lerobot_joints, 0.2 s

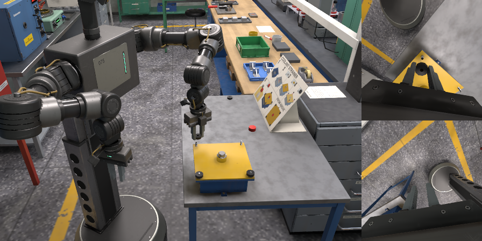R joints 115 54 -117 137 -75 5 71, 379 -337 1072, 0 0 -100, -99 -16 0, 23. L joints 98 10 -109 102 -71 4 149, 484 80 1010, 0 0 -100, 53 85 0, 30. Torso joints 840. Base. Camera 969 -945 1814, -41 74 -54, 88 47 -3
{"right_j1.pos": 114.5, "right_j2.pos": 54.2, "right_j3.pos": -117.0, "right_j4.pos": 136.9, "right_j5.pos": -75.0, "right_j6.pos": 4.8, "right_j7.pos": 71.0, "right_grip.pos": 21, "left_j1.pos": 98.2, "left_j2.pos": 10.5, "left_j3.pos": -109.4, "left_j4.pos": 101.9, "left_j5.pos": -70.9, "left_j6.pos": 4.4, "left_j7.pos": 148.8, "left_grip.pos": 27, "t1.pos": 840.3, "forward.pos": 0.0, "left.pos": 0.0, "turn_left.pos": 0.0}

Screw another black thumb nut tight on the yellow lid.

{"right_j1.pos": 114.5, "right_j2.pos": 54.3, "right_j3.pos": -117.0, "right_j4.pos": 136.8, "right_j5.pos": -75.0, "right_j6.pos": 4.8, "right_j7.pos": 70.8, "right_grip.pos": 21, "left_j1.pos": 97.9, "left_j2.pos": 10.5, "left_j3.pos": -109.5, "left_j4.pos": 101.8, "left_j5.pos": -70.7, "left_j6.pos": 4.1, "left_j7.pos": 148.5, "left_grip.pos": 18, "t1.pos": 840.4, "forward.pos": 0.0, "left.pos": 0.0, "turn_left.pos": 0.0}
